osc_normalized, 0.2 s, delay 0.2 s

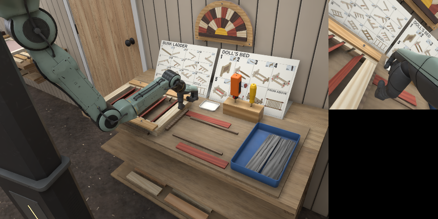R 631 -233 897, 4 0 -100, 96 -27 4, 29, tips 22 23 129, 22 89 130, 8 52 90, -13 48 80. Camera -413 -659 1642, 73 40 -56, 41 -91 -12

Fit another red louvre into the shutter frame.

[-0.003, -0.048, -0.086, 0.000, -0.006, 0.028, 0.50, 0.000, 0.000, 0.000, 0.000, 0.000, 0.000, 0.000, 0.000, 0.000, 0.000, 0.000, 0.000]
